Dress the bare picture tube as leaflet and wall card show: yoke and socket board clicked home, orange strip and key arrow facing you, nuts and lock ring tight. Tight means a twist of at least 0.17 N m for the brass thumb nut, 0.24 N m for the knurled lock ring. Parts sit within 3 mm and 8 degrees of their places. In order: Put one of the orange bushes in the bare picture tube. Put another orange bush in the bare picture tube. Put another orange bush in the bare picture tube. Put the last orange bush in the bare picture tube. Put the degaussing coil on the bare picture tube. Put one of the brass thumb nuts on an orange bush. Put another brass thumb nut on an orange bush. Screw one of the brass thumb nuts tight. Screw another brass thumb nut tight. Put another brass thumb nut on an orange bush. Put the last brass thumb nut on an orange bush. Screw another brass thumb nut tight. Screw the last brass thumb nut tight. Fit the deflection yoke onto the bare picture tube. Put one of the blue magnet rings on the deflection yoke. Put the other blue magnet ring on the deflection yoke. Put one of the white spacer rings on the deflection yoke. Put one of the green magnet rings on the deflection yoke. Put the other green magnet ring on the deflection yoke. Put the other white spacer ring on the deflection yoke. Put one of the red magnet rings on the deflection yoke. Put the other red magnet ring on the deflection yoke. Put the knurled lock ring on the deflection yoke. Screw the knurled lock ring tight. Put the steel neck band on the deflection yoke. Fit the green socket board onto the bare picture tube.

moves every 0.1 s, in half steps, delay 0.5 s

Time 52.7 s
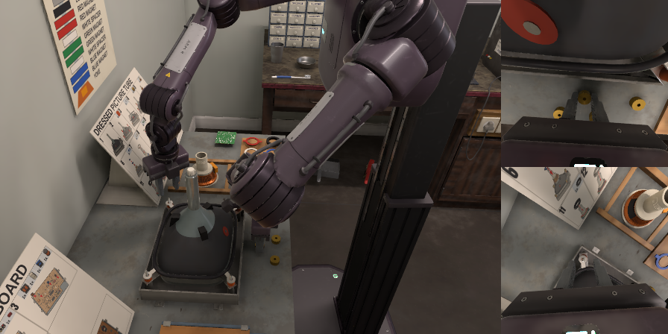C538 R448681453493599510580500560034e484567497 L511707427500600500505500600024e509599361

R629502479498430496500 L471406437e504436435
R628508475498430493500 L446414438e504434443
R629516473498430493500e505526474 L426426444
R628524472500428494500e510544466 L412436450
R622532466500430494500e517552447 L402446455
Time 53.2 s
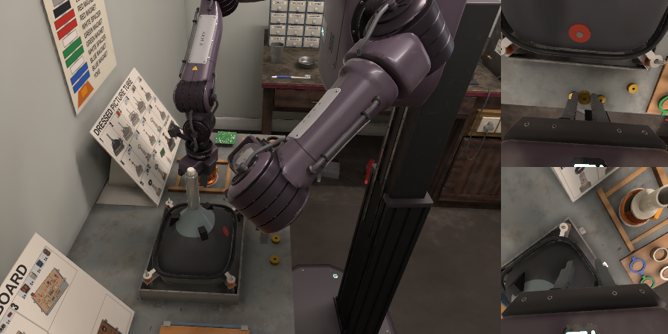C538 R475679450492600504541500591040e483563505 L513688418499600501505500600024e509589348

R612542460503430494500e524562443 L395456460
R584556458501436496500e534576455 L391466464
R552562459501446496500e540578472 L389476467
R523552475500462497500e532560489 L384490471
R505536491500478500500e520536502 L386504475
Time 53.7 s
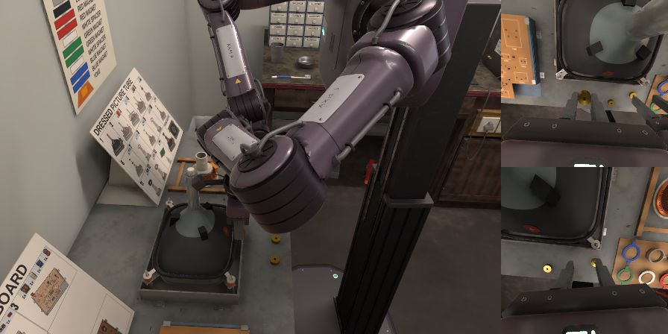C538 R510685442496600499473500596040e485570495 L491668403500600500506500600024e510573336

R499518499500490500500e509518505 L392522481
L408538485
L437550488
L466554493
L486542498
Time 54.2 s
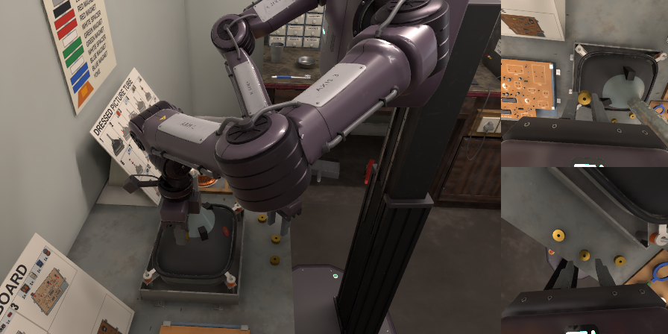C538 R523699433500600500434499575040e494588487 L460664393501600500505500600024e504568341

L499526501
L503512503
hold
hold
hold
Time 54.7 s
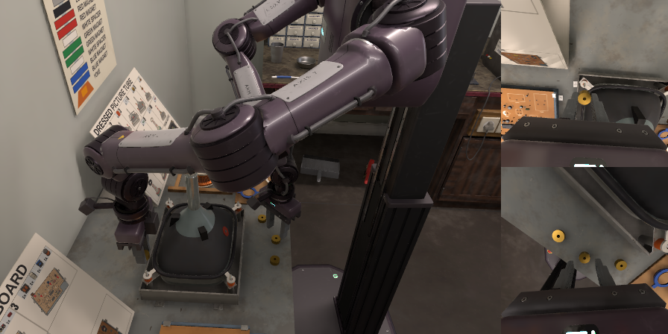C538 R523700433500600500433500574040e494588488 L444676390501600500505500600024e498572352

hold
hold
R500500503
hold
hold
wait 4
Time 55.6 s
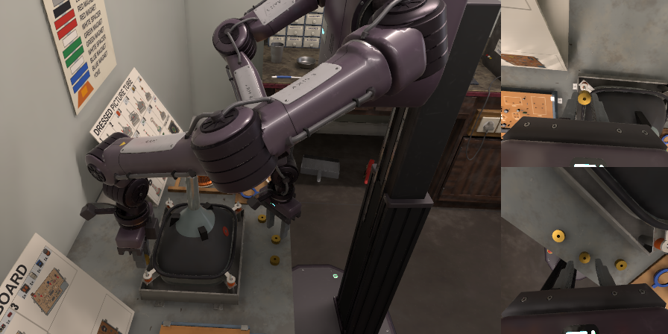C538 R522700433500600500433499574040e494588488 L443678390500600500505500600024e498574353

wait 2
R503508500
R503516500e510518507
R504524501e516528512
R503530503e516524509
R501526501e514520505
R500522503e511516505
R501512501e506510503
hold
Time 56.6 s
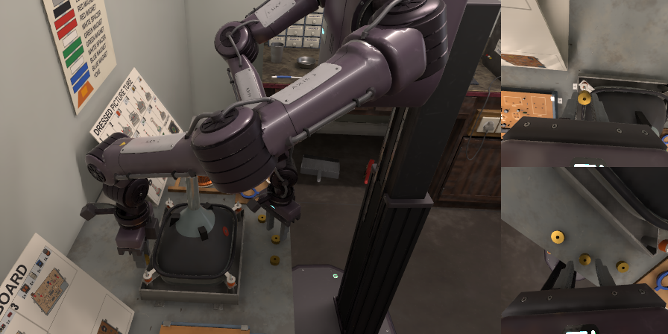C538 R523703433500600501433499575040e496592489 L443678390500600500505500600024e498574353

hold
R501500501500500500476
hold
hold
hold
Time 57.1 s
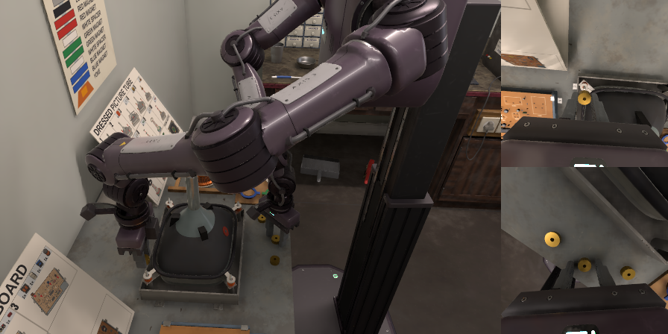C538 R523708433500600500433500574040e499596490 L443678390500600500505500600024e498574353

hold
hold
hold
hold
hold
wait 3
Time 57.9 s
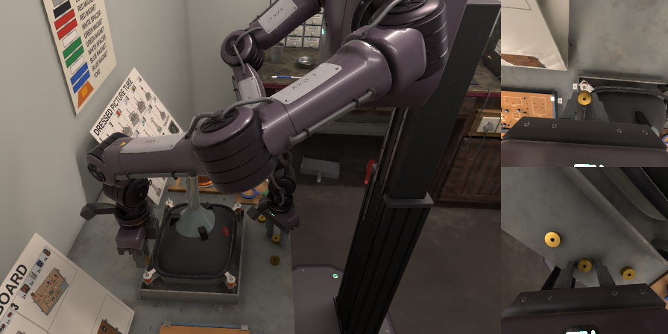C538 R523708433500600500433500574032e499596489 L443678390500600500505500600024e498574353

R501486501500500500490
R500474503500496500500
R492460509500478500500
R481450515500456500500
R467442524500438500500 L501498501
R454436531500428500500
R447436536501424499500
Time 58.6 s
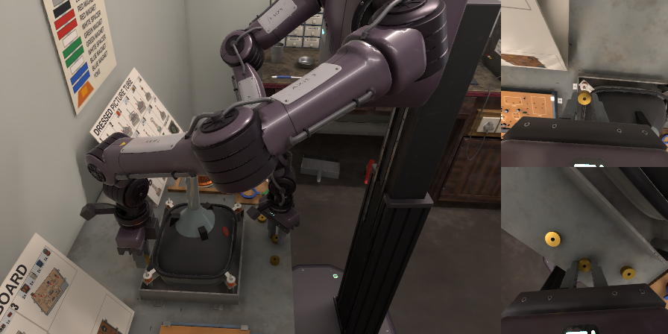C538 R523706433500600500433500574024e498594490 L443678390500600500505500600024e498574353

R446440537501424499500
R446444537500426500500
R446448537500430500500e483438542
R452460534500440500500e491458541
R460474528500452500500
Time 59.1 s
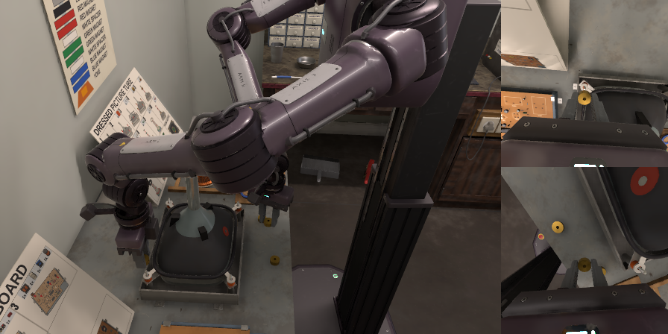C538 R514691438499600500405499531024e487576494 L443679390500600500505500600024e498574353

R475490518500466500500
R488502510500480500500e500500511
R496504504500492500500e502510510
hold
hold
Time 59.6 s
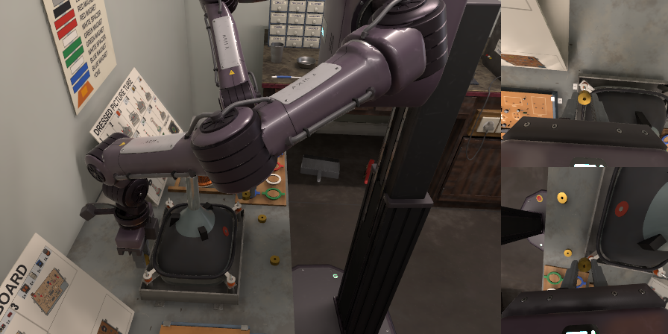C538 R499678448500600500406500467024e483560503 L443678390500600500505500600024e498574353

hold
hold
R501498501
hold
hold
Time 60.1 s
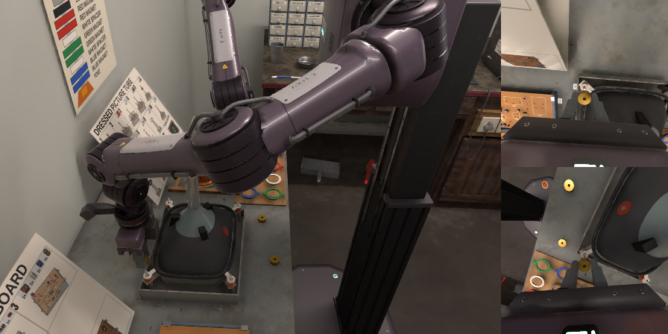C538 R496678450500600500411500455024e483560504 L443678390500600500505500600024e498574353

R500508503 L503506503
R502516504e504524507 L503514503
R503518503e506530508 L503518500
R501520501e506526505 L503518500
R500524500e506524500 L503520503
R501526501e504520496 L501524501
R503528503e507530501 L503526500
R501526501e510536510 L503524500
R501520501e510530507 L503518503
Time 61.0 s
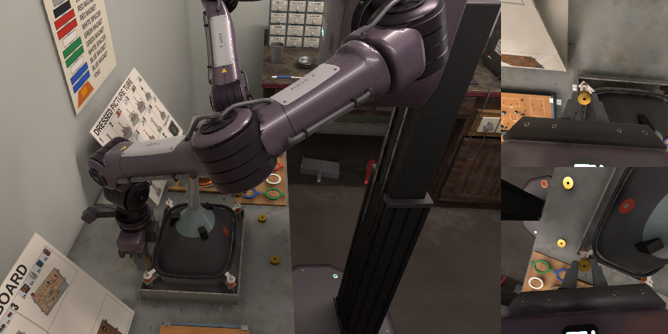C538 R496682450500600500411500455024e484565505 L443682390500600500505500600024e498576355

R503514503 L503512503
R500506503
hold
hold
R500504503500524500500 L501504501500524500500
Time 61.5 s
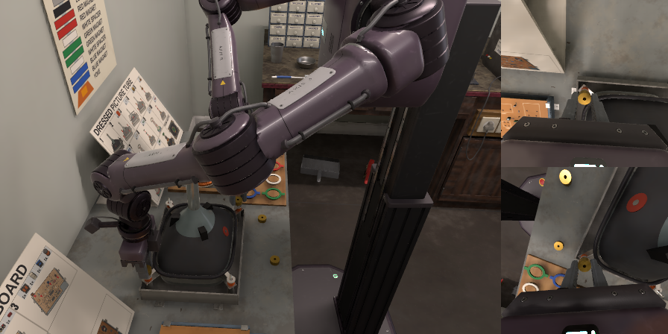C538 R496689450500600500411500455024e486573506 L443689390500600500505500600024e497579358

R500504503500554500500 L501502501500552500500
R500504503500580500500 L501502501500578500500
R500504503500598500500 L501502501500596500500e485478513
R500504503501606501500 L503502503501606501500
R500504503500610500500 L503502503501608501500
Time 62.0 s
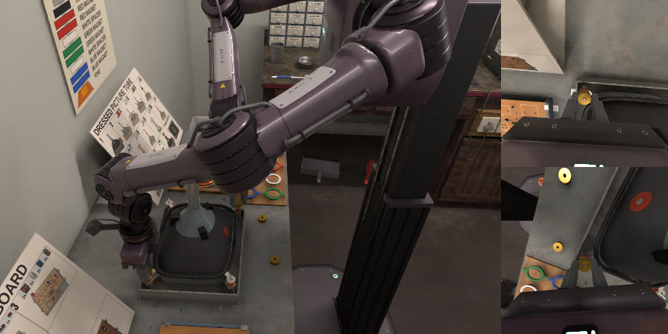C538 R496690450500600500410500457024e486574507 L443690390500600500508500600024e497579359

R500504503499610501500 L503502503500606500500e485476519
R500504503501608501500 L503502503500606500500
R500504503500608500500 L503502503500606500500
R500502503500610500500 L504502501500608500500e493490513
R501502501500610500500 L504502501501608501500e497500506
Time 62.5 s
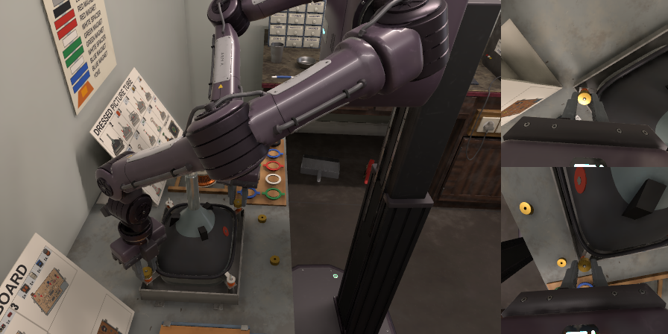C538 R496690450500600500408500539024e491583514 L443690390500600500579500561024e494574361

R501502501501608501500 L504502501501606501500e499506504
R501502501501608501500 L504502501500606503500e499502504
R501502501499610501500 L504500501500608503500e499504504
R501502501499610501500 L504500501500608500500e502508504
R501502501500608500500 L504500501500606500500e499510504
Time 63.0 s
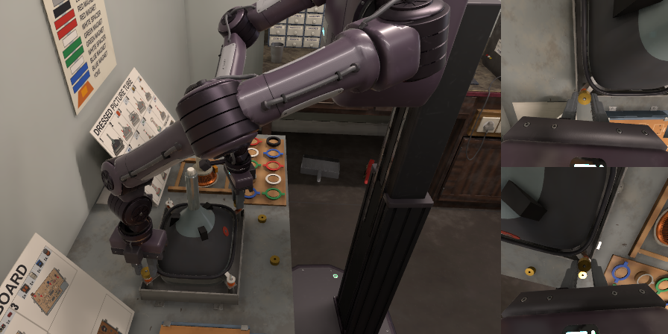C538 R496690450500600500487500599024e498592519 L443690390500600500594500465024e491569363

R501502501500608500500 L504500501500604500500e499506504
R501502501500610500500 L504500501500606500500e497502509
R501502501500610500500 L504500501500606500500e497502509
R501502501500610500500 L504500501500606500500e500504506
R501500501500610500500 L503500500500606500500e500502506
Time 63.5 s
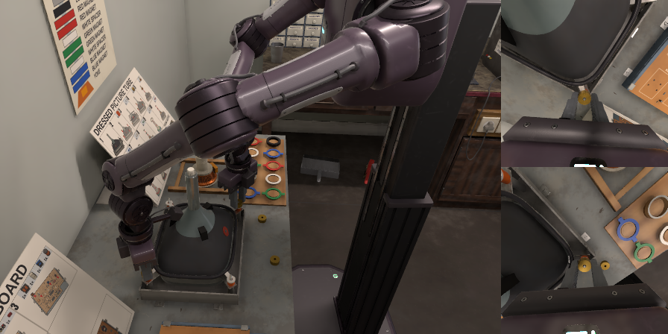C538 R496690450500600500578500562024e506601521 L443690390500600500520500402024e491569363

R501500501501608501500 L503500500500606500500e499502507
R501500501501608501500 L503500500500604500500e499508504
R501500501499604501500 L503500500500602500500e499506504
R501500501499586501500 L503500500500586500500
R500500503500564500510 L503500500500562500510
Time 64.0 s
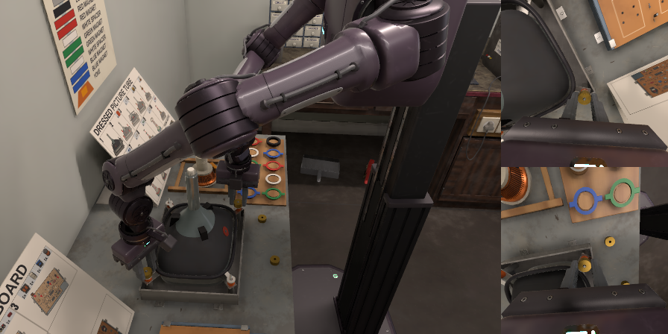C538 R496690450500600500593500464024e515608521 L443690390500600500427500431024e491569363

R500500503500536500509 L503500500500534500509
hold
hold
R503500500500500500500
hold
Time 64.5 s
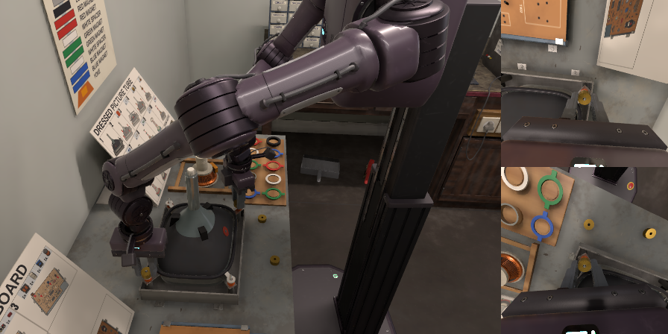C538 R496690450500600500528500404024e523614519 L443690390500600500401500515024e491567364

R503498500500496500500 L501496501500496500500
R503498500500476500500 L501496501500476500500
R500498500500452500500e475484504 L503498500500452500500
R500498500500426500500 L503498500500426500500
R501498501500406500500 L503498500500406500500
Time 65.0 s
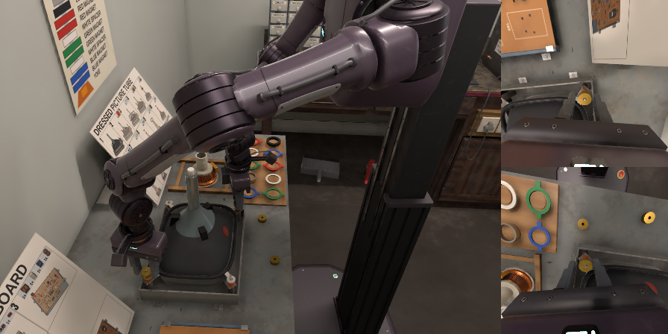C538 R496691450500600500518500402033e524614519 L443690390500600500403500524033e490567364

R501500501500400500500 L503498500500400500500
R501498501500400500500 L504498501500398500500
R501498501500400500500 L503498503499398499500
R501498501499400499500 L503498500499398499500
R501498501500398500500 L503498503500400500500
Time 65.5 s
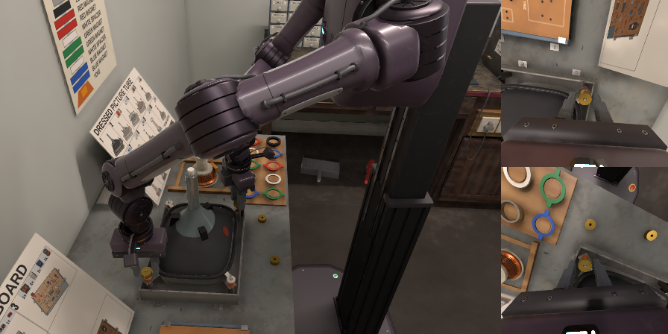C538 R496690450500600501559500419033e518610521 L443690390500600500402500480033e492571362

R501500501500398500500 L504500501500400500500
R503500500500400500500e466470493 L503500500500398500500
R501498501500400500500 L503498500500398500500
R500498500500398500500 L503498503500398500500
R501498499500398500500 L503498503499398499500
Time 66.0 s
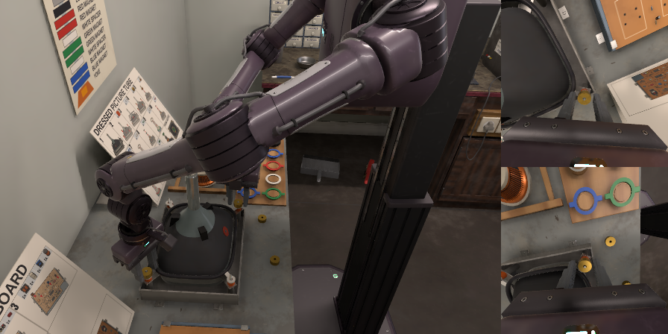C538 R496690450500600500600500503033e510604522 L444690390500600500463500407033e496578359

R503498500500400500500 L501498501499398499500
R501498501500400500500 L501498501500400500500
R501498501500398500500 L503498503500400500500
R503498500500398500500 L503498503500398500500
R503500500500400500500 L503498503499398499500
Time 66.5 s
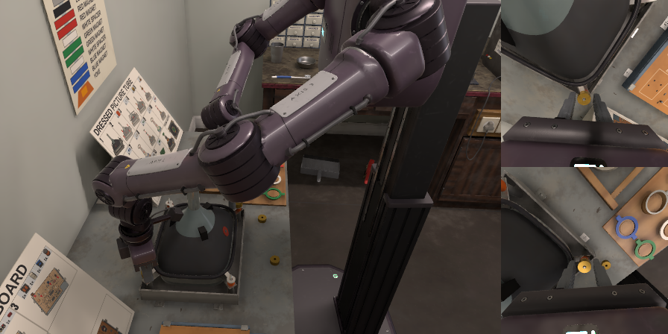C538 R495690450500600500553500585033e502596520 L444690390500600501556501417033e500584358

R501500501500400500500 L503498500499398499500
R501498501500398500500 L501498501500398500500
R501498501500398500500e475462477 L501498501500400500500
R503498500501400499500 L501498501500400500500
R503498500501400499500 L503498500500398500500
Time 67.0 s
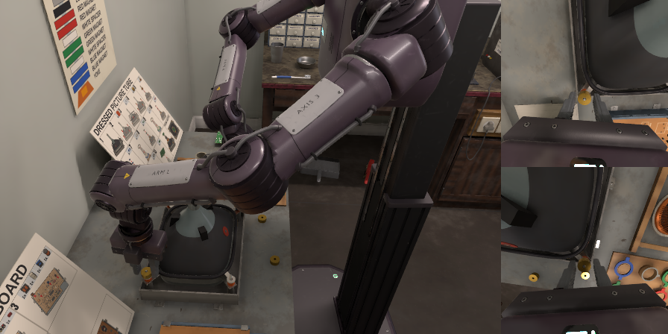C538 R496690450500600500460500592033e495589517 L444690390500600501600500501033e504590358

R501500501500400500500 L503498500500398500500
R503498503499402499500 L503498503499402499500
R503498503499418499500 L503498503499418499500
R500498503500440500500 L501498501500440500500
R501498501500468500500 L501498501500468500500
